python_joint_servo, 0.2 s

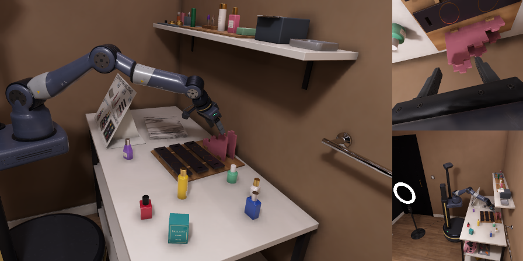R joints 47 68 31 23 54 135, 629 -507 171, 55 -12 -83, 20 98 -1, 69. Torso joints 499. Base. Camera -179 -1192 605, 65 65 -40, 73 -69 7
arm.servo_j([0.822, 1.189, 0.537, 0.405, 0.945, 2.363])
arm.gripper.move(0.069)
torso.move(0.499)
base.move(0.000, 0.000, 0.000)

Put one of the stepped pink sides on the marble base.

arm.servo_j([0.815, 1.226, 0.512, 0.427, 0.909, 2.349])
